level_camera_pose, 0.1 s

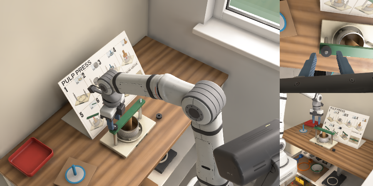R -92 1085 826, 1 100 0, 42 0 91, 44. Base. Camera 2061, 1 74 67, 100 -1 0
R477771456501600500542500591044 B500500500

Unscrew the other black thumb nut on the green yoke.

hold
